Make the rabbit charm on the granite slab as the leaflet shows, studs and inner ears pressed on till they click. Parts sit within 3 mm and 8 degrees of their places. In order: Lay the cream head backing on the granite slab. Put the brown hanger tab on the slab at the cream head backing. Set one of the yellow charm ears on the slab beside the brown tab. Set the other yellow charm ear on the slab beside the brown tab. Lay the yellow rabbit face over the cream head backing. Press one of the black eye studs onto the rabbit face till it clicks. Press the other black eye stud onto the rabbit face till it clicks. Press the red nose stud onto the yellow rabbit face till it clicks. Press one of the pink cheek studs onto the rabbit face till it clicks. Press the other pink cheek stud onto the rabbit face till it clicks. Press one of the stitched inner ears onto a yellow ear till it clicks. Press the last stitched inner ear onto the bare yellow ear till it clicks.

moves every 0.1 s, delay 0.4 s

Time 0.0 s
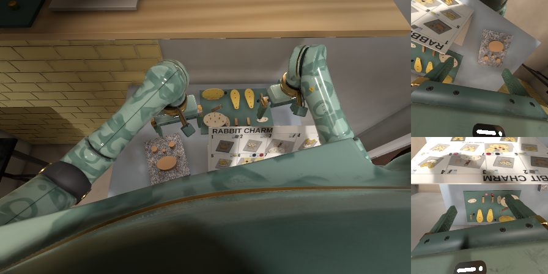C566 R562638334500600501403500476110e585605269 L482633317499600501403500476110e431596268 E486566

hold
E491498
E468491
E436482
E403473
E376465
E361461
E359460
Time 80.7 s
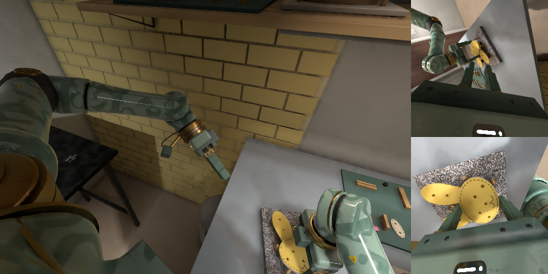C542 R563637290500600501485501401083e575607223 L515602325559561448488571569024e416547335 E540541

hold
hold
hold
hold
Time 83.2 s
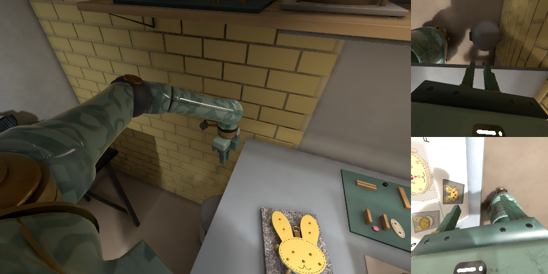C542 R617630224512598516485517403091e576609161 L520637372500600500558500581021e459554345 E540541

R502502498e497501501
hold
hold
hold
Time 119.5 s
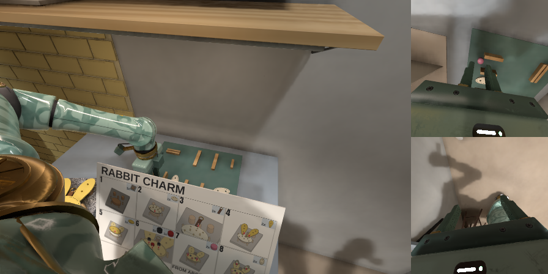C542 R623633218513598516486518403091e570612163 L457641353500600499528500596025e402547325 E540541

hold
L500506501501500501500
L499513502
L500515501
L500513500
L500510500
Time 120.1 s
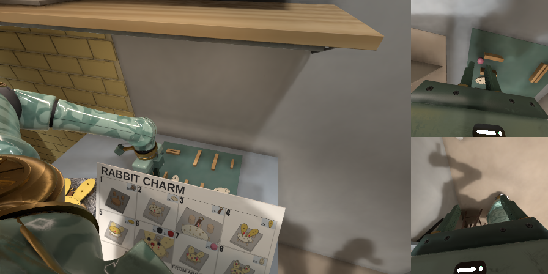C542 R623633218513598516486518403091e570612163 L457642353500600500528500596025e403548325 E540541

L499508500
L500505500
hold
hold
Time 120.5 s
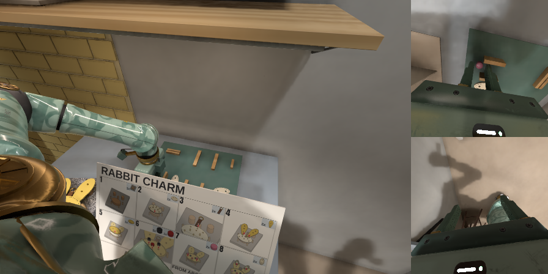C542 R623633218513598516486518403091e570612163 L457648354499600500529500596025e405550327 E540541

L500500500500500500475
hold
hold
hold
hold
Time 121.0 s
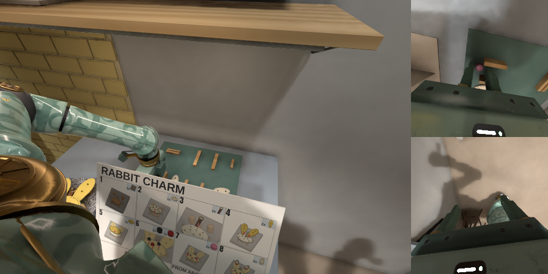C542 R623633218513598516486518403091e570612163 L457649354500600500529500596025e405550327 E540541

hold
L500490499
L499479500
L497469501
L492466501500501500500
L475469505500503500500
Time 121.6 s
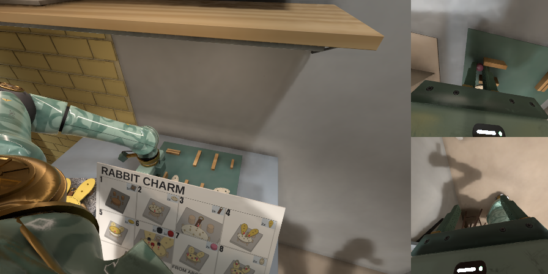C542 R623633218513598516486518403091e570612163 L457649354499600500529500596015e405550327 E540541

Re500500501 L456476509500505500500e474486472
L444482508500505500500e473488467
L440487504500505500500e475489465
L440491494500506500500e478489464
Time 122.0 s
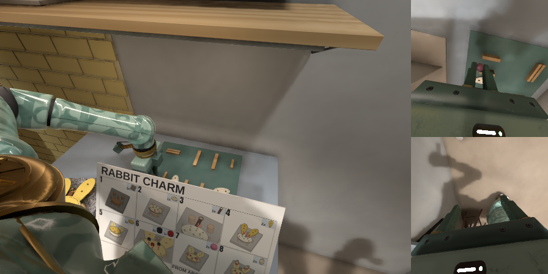C542 R623633218513598516486518403091e570612163 L454636354500600501530499595015e398544321 E540541

L443493484500506500500e479488460
L449495471500506500500e480488455
L456496460500506500500e483488452
L465499451500506500500e486488449
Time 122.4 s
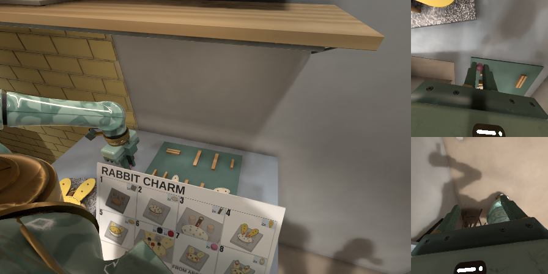C542 R623633218514598516486518403091e570612163 L430629357500600501537499593015e387539306 E540541

L474501446500506500500e490489448
L482503449500505500500e494491452
L487505456499504500500e498494462
L492507469499503500500e500498476
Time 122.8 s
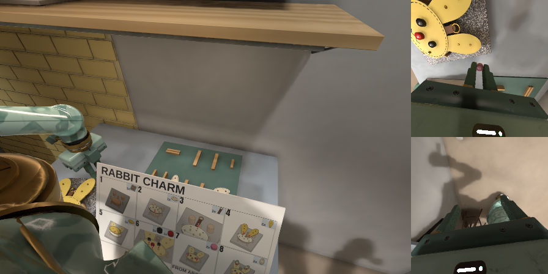C542 R623633218514598516486518403091e570612163 L409627343500600501545499589015e379534285 E540541

L496506482e500500487
L499504492
L499502497
hold
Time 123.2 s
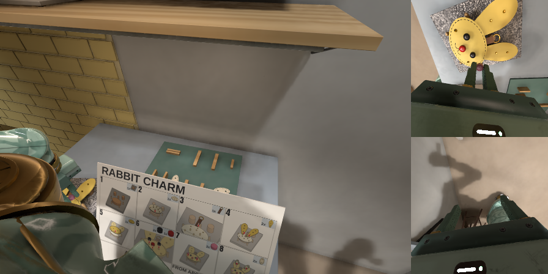C542 R623633218513598516486518403091e570612163 L402629323500600501552499586015e377531268 E540541

hold
hold
hold
hold
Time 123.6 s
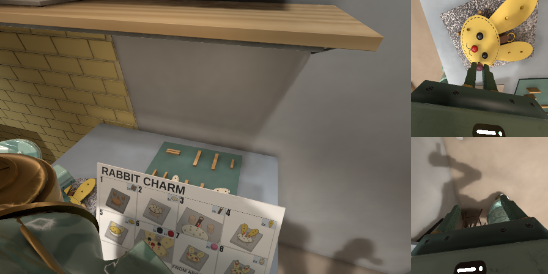C542 R623634218514598516486518403091e570612163 L401631319500600501552499585015e377532266 E540541

L501505499
L502509499500501501500
L502510499
L501508500
L500507500
L500505499
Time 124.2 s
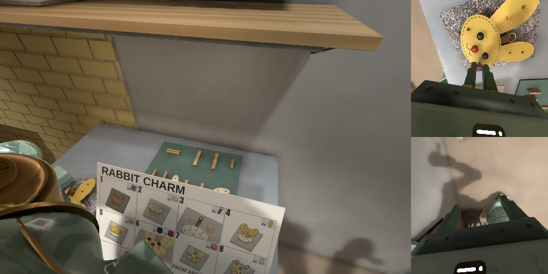C542 R623634218513598516486518403091e570612163 L401633319500600500553500585015e377533268 E540541

L500503499
hold
hold
L500503500
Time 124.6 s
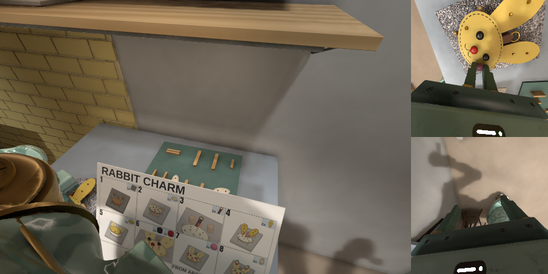C542 R623634218513598516486518403091e570612163 L401636319499600500553500585015e377534269 E540541

L500506500e500506501
L500508500e500507502
L500509500499500499500e500507504
L499509500
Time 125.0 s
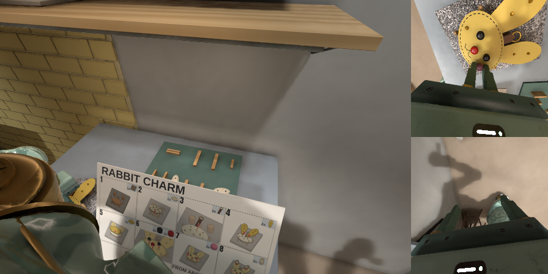C542 R623634218513598516486518403091e570612163 L401636319499600501553500585015e377534270 E540541

hold
L499507500
L500504500
L500502500
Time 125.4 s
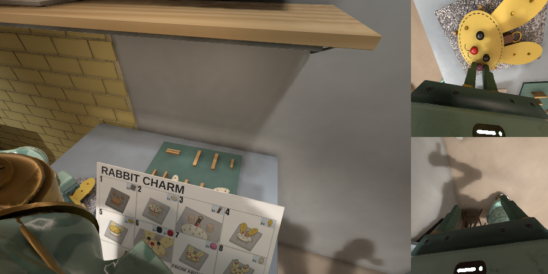C541 R623634218513598517486518403091e570612164 L401636320499600501553500585015e377535270 E540541

L500501500
hold
hold
L500500500
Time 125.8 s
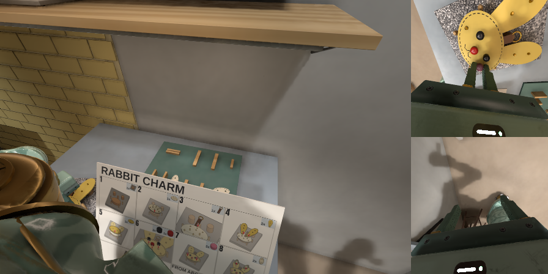C542 R623633218513598516486518403091e570612163 L401636319500600500553500585015e377535269 E540541

L500499500500500500510
L500499500500500500508
hold
hold
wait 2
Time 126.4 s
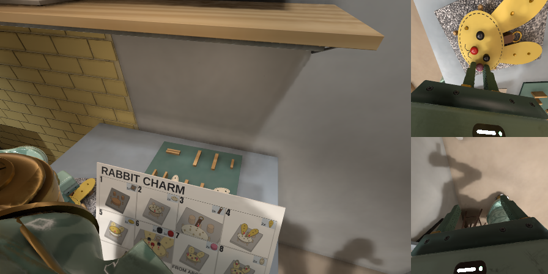C542 R623633218514598516486518403091e570612163 L402636319500600500553500585025e377534269 E540541

L500491500
L502482503500501500500
L510481517500507500500e501495511
L520485535500514500500e501503530
L528491546500518500500e504509545
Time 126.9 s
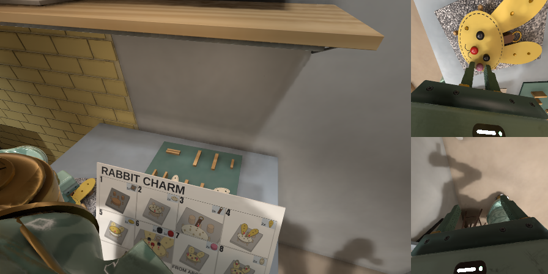C542 R623633218514598516486518403091e570612163 L402635319500600500553500585023e377533269 E540541

L533497549500519500500e508512552
L537499547500519500500e512515553
L540500545500519500500
L544501540500520500500
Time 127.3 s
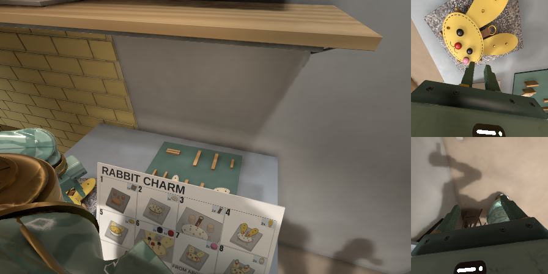C542 R623633218514598516486518403091e570612163 L409628332500600500567500574023e378533280 E540541

L549503534500521500500
L554504525501521499500
L557506516501521499500
L558507505501521500500
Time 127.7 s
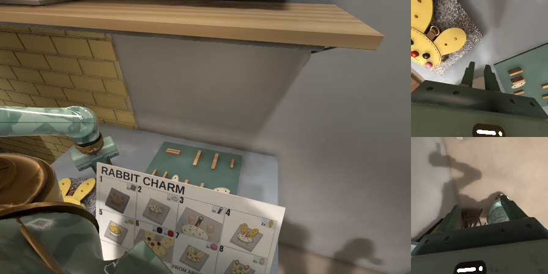C542 R623633218514598516486518403091e570612163 L426628351499600499585501552023e385539303 E540541

L558507496500521500500
L557508487500520500500
L556509481500519499500e533509527
L554510476500518499500
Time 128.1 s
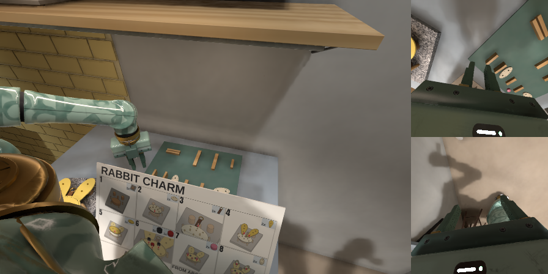C542 R623633218514598516486518403091e570612163 L451631358499600500597501523023e398544321 E540541

L551511473500517500500
L544514473500516500500
L536514478500513499500
L523513484500508499500
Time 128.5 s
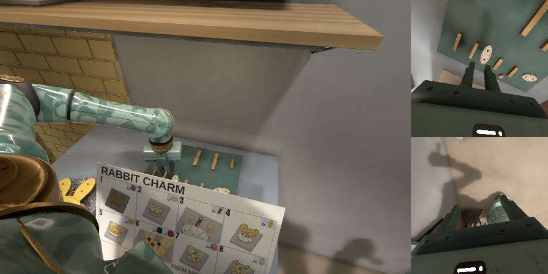C542 R623633218514598516486518403091e570612163 L475635351500600500600500494023e412549333 E540541

L512510491500504499500
L504506497
L501503499500500500500
hold
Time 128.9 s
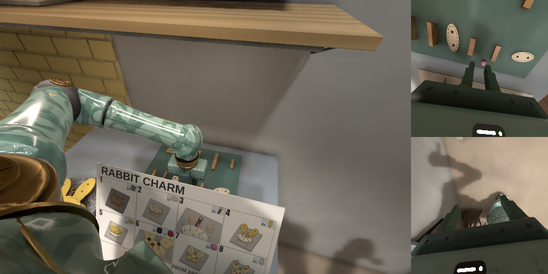C542 R623634218513598516486518403091e570612163 L491641342499600500597501475023e426555339 E540541

hold
hold
hold
hold
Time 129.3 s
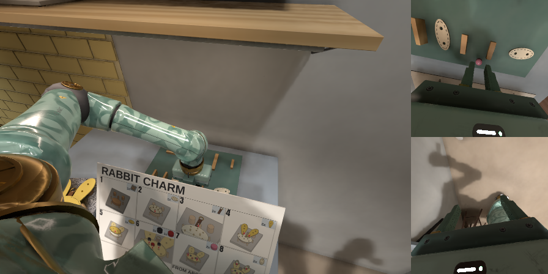C542 R623634218513598516486518403091e570612163 L492643341499600500597501474023e427556339 E540541

L499504500
L498509501
L498511501500500499500
L499510500
L499509500
L500507499
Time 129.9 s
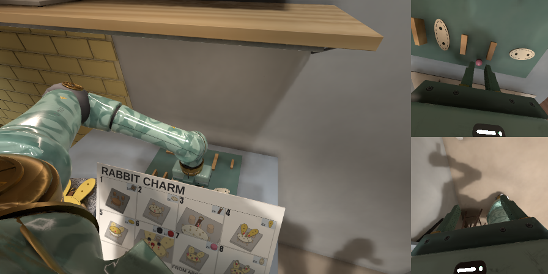C542 R623634218513598516486518403091e570612163 L492645341500600500597500474023e427557339 E540541

L500504499
hold
hold
L500499500500500500477
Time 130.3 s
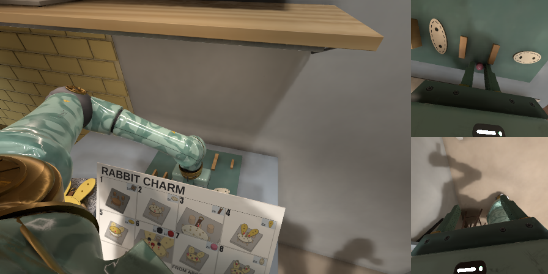C542 R623634218513598516486518403091e570612163 L491649341500600500597500474023e428558339 E540541

hold
hold
hold
hold
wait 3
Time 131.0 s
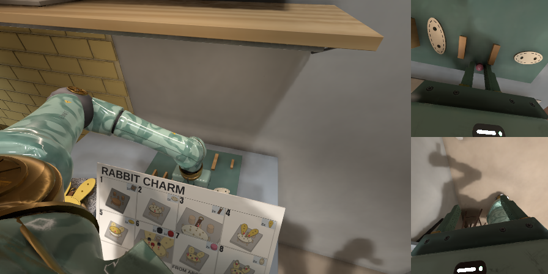C542 R623634218513598516486518403091e570612163 L491649341500600500597500474023e428558339 E540541

L499500500
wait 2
L500500500
hold
L500498500
L500491500
L496482502500498500500
L481476510500487500500
L465475520500476500500
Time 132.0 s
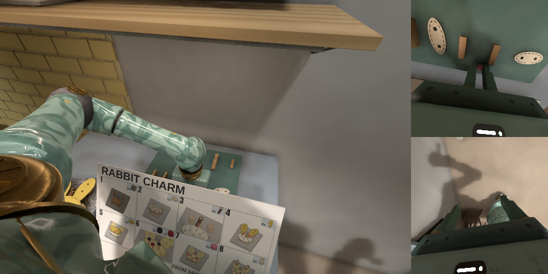C542 R623634218513598516486518403091e570612163 L491649341500600500597500474015e428558339 E540541

L454479525500471500500
L449483526500470501500
L446487524499470501500
L444489521500470501500
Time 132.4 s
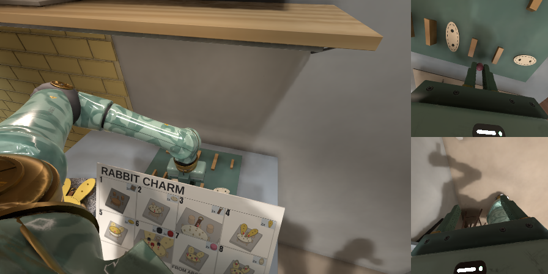C542 R623634218513598516486518403091e570612163 L484640345501600500600499492015e419553336 E540541

L442491517500469501500
L441492512500468500500
L440492506500467500500e471490468
L440492499500467501500e473493466
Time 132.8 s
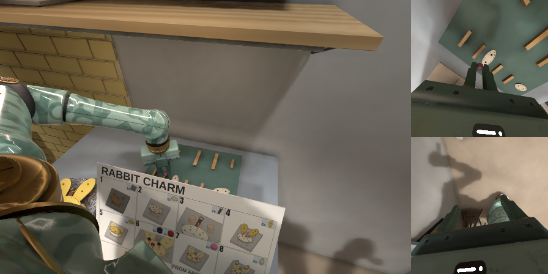C542 R623634218513598516486518403091e570612163 L461634356500600500593500536015e403547326 E540541

L441494491500467501500
L442495484500467500500
L445496476500467500500
L448496471500468501500e483488458
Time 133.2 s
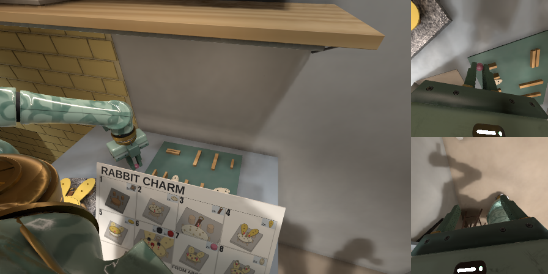C542 R623633218513598516486518403091e570612163 L435630359500600500565500576015e390542312 E540541

L451497466499469501500e486488457
L453499461499470500500e489488455
L457500457500471500500e492487454
L460500456500471500500e495488455
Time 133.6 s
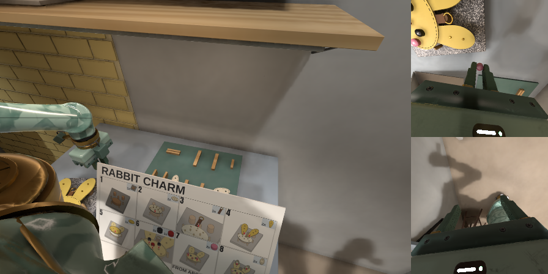C542 R623633218513598516486518403091e570612163 L411629350500600501521499598015e382537294 E540541

L465502459499473500500e498490462
L471504464499477500500e500493469
L481505475499485501500e501494482
L489505486500492501500e501494494
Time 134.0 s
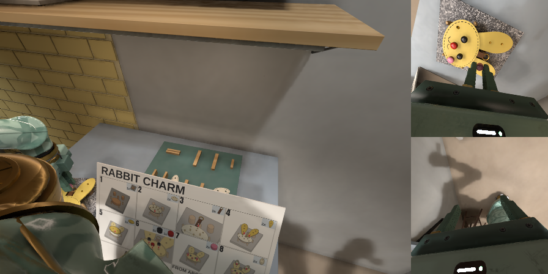C542 R623633218514598516486518403091e570612163 L390629330501600501472500596015e378531274 E540541

L495503494e501493501
L498501498500499500500e501494504
Le501496504
hold
